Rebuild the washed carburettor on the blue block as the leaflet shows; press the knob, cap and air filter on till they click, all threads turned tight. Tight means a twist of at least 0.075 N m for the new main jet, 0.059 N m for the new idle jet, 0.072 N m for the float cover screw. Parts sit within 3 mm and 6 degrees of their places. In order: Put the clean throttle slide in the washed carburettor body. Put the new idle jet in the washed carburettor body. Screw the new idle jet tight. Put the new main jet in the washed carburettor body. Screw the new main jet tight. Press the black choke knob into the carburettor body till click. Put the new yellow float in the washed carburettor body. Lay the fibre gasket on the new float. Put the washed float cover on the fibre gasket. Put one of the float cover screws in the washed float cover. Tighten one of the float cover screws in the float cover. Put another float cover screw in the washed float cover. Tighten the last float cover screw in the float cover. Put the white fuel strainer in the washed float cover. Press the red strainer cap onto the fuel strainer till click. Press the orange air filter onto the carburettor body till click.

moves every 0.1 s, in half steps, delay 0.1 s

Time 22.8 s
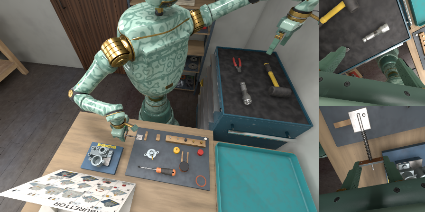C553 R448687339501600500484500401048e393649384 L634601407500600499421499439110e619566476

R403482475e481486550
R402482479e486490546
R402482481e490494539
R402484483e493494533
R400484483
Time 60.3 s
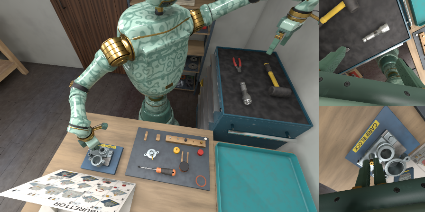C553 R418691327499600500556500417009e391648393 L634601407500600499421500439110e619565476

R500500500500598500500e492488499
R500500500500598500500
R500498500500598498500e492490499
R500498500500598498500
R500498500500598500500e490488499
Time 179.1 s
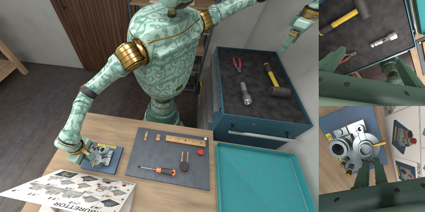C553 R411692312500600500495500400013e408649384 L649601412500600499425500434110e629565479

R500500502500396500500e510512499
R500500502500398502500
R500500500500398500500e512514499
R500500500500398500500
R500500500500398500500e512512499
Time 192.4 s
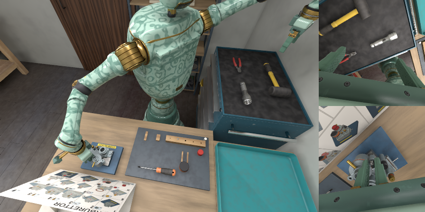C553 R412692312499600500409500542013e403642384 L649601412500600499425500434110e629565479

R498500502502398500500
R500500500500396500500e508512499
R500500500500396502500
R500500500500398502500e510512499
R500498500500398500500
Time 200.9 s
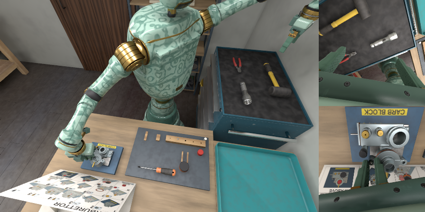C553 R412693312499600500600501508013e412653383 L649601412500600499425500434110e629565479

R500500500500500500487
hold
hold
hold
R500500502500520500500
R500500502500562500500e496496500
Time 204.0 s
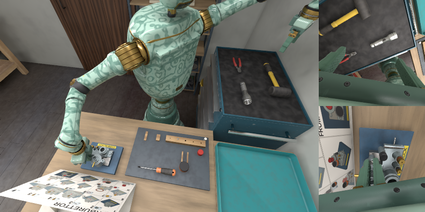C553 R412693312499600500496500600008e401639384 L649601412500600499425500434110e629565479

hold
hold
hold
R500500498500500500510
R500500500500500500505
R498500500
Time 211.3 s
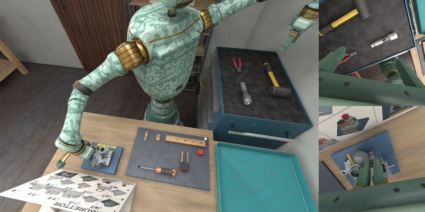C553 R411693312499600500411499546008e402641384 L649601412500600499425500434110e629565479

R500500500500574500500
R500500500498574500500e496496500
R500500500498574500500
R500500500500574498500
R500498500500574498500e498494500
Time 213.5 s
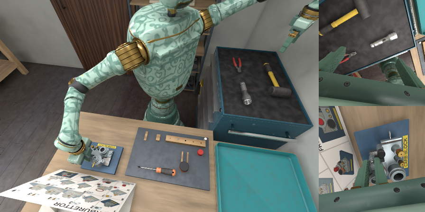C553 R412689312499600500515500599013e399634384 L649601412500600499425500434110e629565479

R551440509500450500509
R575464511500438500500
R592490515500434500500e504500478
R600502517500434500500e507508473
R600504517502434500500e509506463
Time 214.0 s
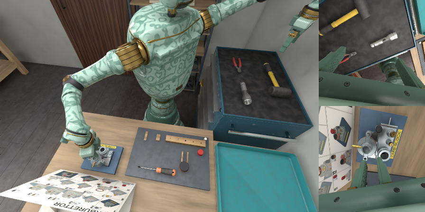C553 R430680315499600499465500594022e398631379 L649601412500600499425500434110e629565479

R600506517502434498500
R602506516500434498500
R602506518500434498500
R602508520502434498500e522498432
R602510520502434498500e529498425
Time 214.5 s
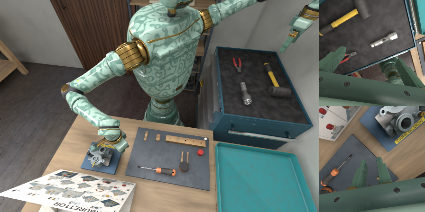C553 R458681320499600499416499555022e402630363 L649601412500600499425500434110e629565479

R601510523500434498500e536490418
R599510525500434498500e544488415
R595512527502436498500e555508426
R593514529502436496500e568544449
R598514533502434496500e580574470
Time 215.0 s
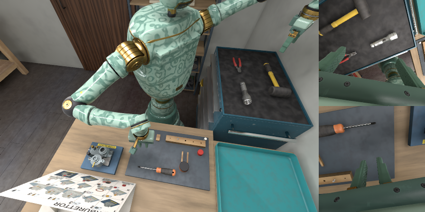C553 R484685327498600500400498496022e416633342 L649601412500600499425500434110e629565479

R598516537500434498500e591582481
R596518539500434498500e595576489
R592520541500434498500e594568495
R590522542500434498500e595560503
R588524540500436498500e591552511
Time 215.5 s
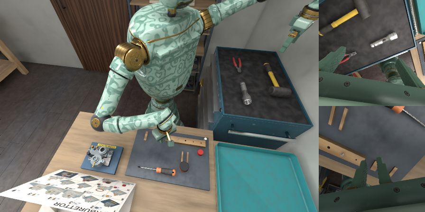C553 R510691337499600500422499437022e442652339 L649601412500600499425500434110e629565479

R584526538500438498500e586546520
R559534529500450498500e559542531
R530540515500468498500e526534536
R509528505500484500500e506520526
hold
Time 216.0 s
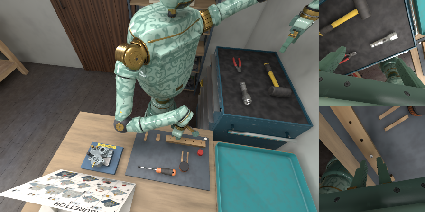C553 R526700344499600500459500409022e456662346 L649601412500600499425500434110e629565479

hold
hold
R498500502500500498500
R498504502
R500518500
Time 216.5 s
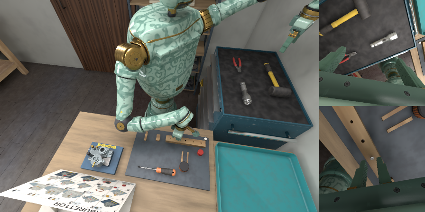C553 R526700344500600500459500409022e455662347 L649601412500600499425500434110e629565479

R500530500
R500526500
R500514500
R498508500
R498506500
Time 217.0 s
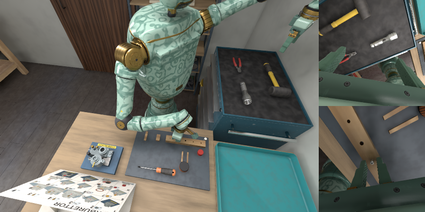C553 R526706344500600500459500409022e455664350 L649601412500600499425500434110e629565479

hold
hold
R500498500498500500478
hold
R500498500500500500500
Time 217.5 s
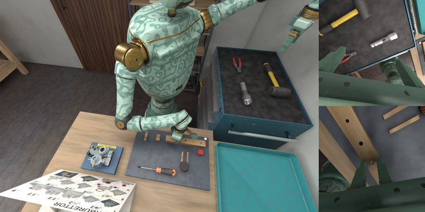C553 R526707344500600499459500409008e455665350 L649601412500600499425500434110e629565479

hold
R500500500
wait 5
R498500502
hold
hold
hold
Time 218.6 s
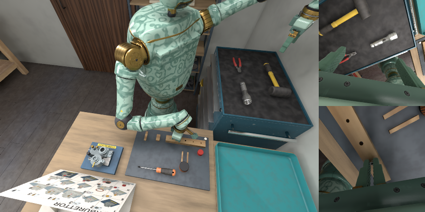C553 R526707344500600500459500409008e455665350 L649601412500600499425500434110e629565479

R500480500500496500500
R494458499500488500500
R473442491500472500500e480472464
R452436482500454500500e460460460
R431446474500444502500e437456470
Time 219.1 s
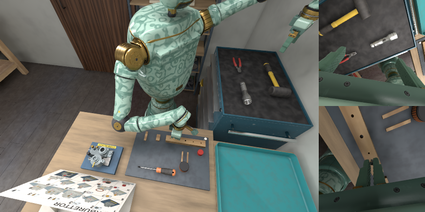C553 R520695342501600499479499402008e450659343 L649601412500600499425499434110e629565479

R415460470500442502500e420458487
R409466469500442502500e410458501
R408470467500440502500e410454509
R406472465500440502500e412454520
R406474467498442500500e415458534
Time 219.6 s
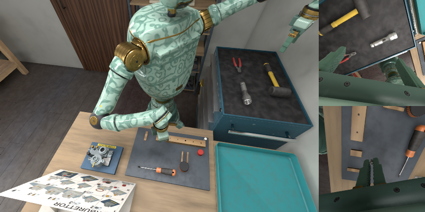C553 R496685333501600500535500406008e426647345 L649601412500600499425499434110e629565479

R404476467498442500500e422464546
R402478465498442502500e435478556
R404482465498442502500e452494565
R404486465498440502500e466506568
R400488467498442504500e472502561
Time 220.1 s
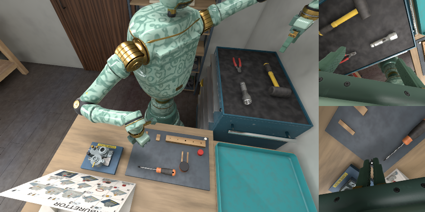C553 R471679324502600500580499440008e410643361 L649601412500600499425499434110e629565479

R400490467498442504500e475496553
R400494465498442502500e480494544
R400496465498442502500e482494538
R402498467498442502500e489496529
R404500467498442502500e492498523
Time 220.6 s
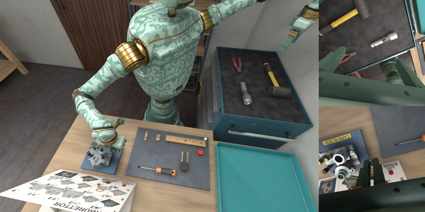C553 R444677315501600500600499491008e405643373 L649601412500600499425499434110e629565479

R411514468498442502500e500506518
R423532473498446502500e513522515
R452544484498464502500
R482548498500484502500
R498530502
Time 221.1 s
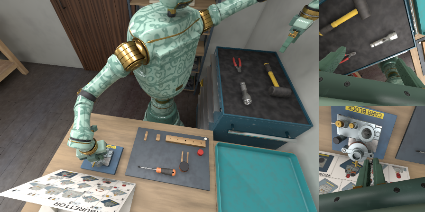C553 R429686309500600500595500530008e409649377 L649601412500600499425500434110e629565479

R500510500
hold
hold
hold
R500502500
R498506500500500502500
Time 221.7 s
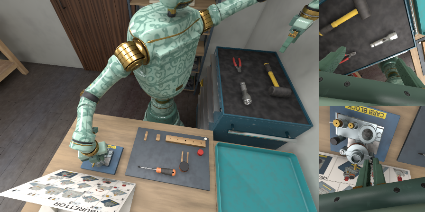C553 R429687309500600500595500530008e410650377 L649601412500600499425500434110e629565479

R498508500
R500508500
R500508500
R500508500
R500510500
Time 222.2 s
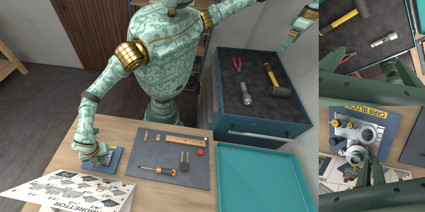C553 R428690309499600500595501530008e412652378 L649601412500600499425500434110e629565479

R500510500
R500508500
R500508502
R500508502
R500500500
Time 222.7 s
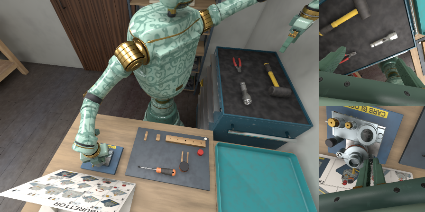C553 R429692309499600500595501530008e413653378 L649601412500600499425500434110e629565479

hold
hold
hold
hold
hold
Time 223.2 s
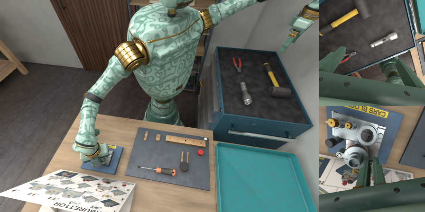C553 R429692309499600500595501530008e413653378 L649601412500600499425500434110e629565479

R500500500500544500500
R500500500500588500500e488488501
R500500500498602500500
R500498500498602500500e490488501
R500498500500602500500
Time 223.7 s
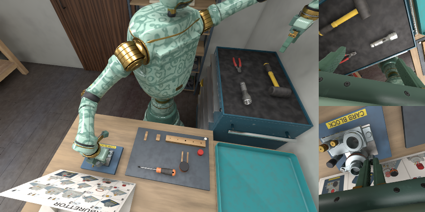C553 R429692309499600500591501459008e410650378 L649601412500600499425500434110e629565479

R500498500500602500500e490488497
R500498500500602500500
R500498500500602500500e490488499
R500498500500602500500
R500498500500602500500e490488499
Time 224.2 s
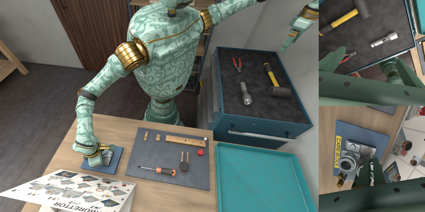C553 R429692309499600500516500401008e407646378 L649601412500600499425500434110e629565479

R500498500500602500500
R500498500500604500500e492488499
R500498500498602500500
R500498500498602500500
R498498500500604500500e492488497
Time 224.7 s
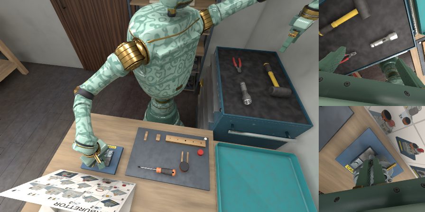C553 R429692309499600500426499433008e405643378 L649601412500600499425500434110e629565479

R498498498500602500500
R500498498500602500500
R498498498500602500500e494490497
R498498498498602500500
R498498498498604500500
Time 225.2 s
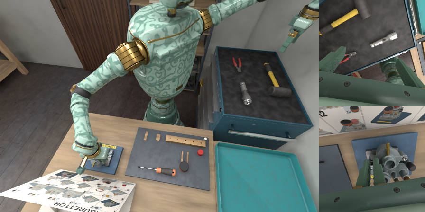C553 R429692309499600500403499525008e403640377 L649601412500600499425500434110e629565479

R498498498498604500500e494490499
R498498498500602500500
R498498498498602500500e496490498
R498498498498594500500
R498498498498558500500
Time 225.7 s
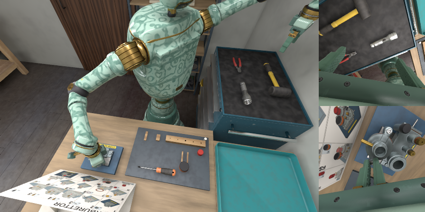C553 R429692309500600500466500594008e401636376 L649601412500600499425500434110e629565479

R498498498500520500500
hold
hold
R500500500500500500500
hold
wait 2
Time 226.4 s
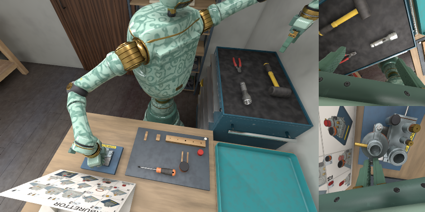C553 R429692309500600501475499597008e401636376 L649601412500600499425500434110e629565479

R500500500500500500510
R500500500500500500505
hold
hold
R498498500500496500500
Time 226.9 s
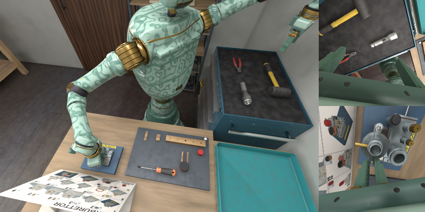C553 R429692309500600501475499597013e401636376 L649601412500600499425500434110e629565479

R498498500498464500500
R498498500498424500500
R500498500500402502500e506512501
R500500500500398502500
R500500500502398500500
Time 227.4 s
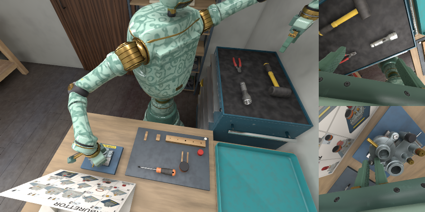C553 R429692309499600500419499559013e402638377 L649601412500600499425500434110e629565479

R500500500502396500500e508512501
R500500500500396500500
R500500502500398500500
R500500502500398500500e506512503
R500500500500398500500
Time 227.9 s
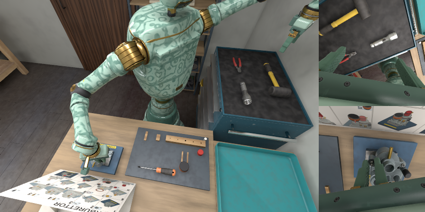C553 R428692309499600500407500464013e403641377 L649601412500600499425500434110e629565479

R500498500500398500500e508514501
R498498500500396500500
R500500500500396500500e510514501
R500500500500398502500
R500500502500398502500e508512501
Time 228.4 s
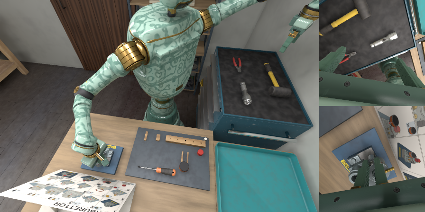C553 R428692309499600500479500402013e406644378 L649601412500600499425500434110e629565479

R500500502500398500500
R500500500500398500500e510512501
R500500500500398500500
R500500500500398500500e510512501
R500500500500398500500
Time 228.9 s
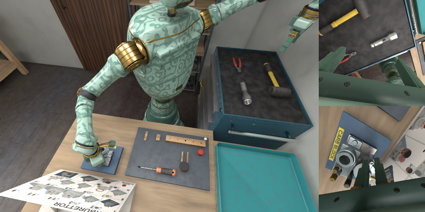C553 R428692309499600500570501429013e408647378 L649601412500600499425500434110e629565479

R500500500500396500500e512514501
R500500502500396500500
R500500502500398500500e512514501
R500498500500402500500
R500498500500434500500e508510499
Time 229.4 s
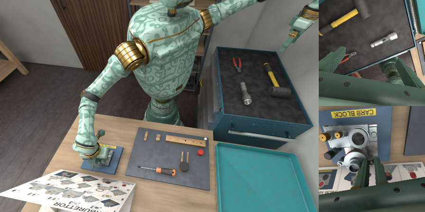C553 R429692309499600500598501519013e411651378 L649601412500600499425500434110e629565479

R498500500500474500500
R498500500
R500498500500500500487
hold
hold
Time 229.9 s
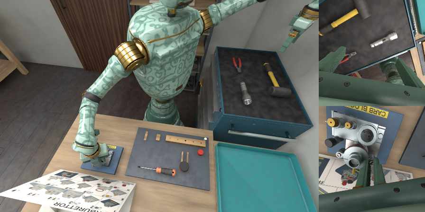C553 R429692309499600500595501531008e412652378 L649601412500600499425500434110e629565479

hold
R498500500500504500500
R498500500500536500500
R498500500500578500500e492492501
R498500500500598500500
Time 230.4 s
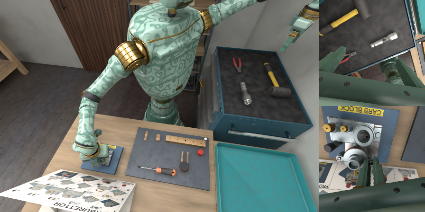C553 R429692309500600500600500501008e411651378 L649601412500600499425500434110e629565479

R498500500500602502500e490488499
R498500500500602502500
R498500500500602500500e490488499
R498500500500602500500
R500500500500602502500e492488499
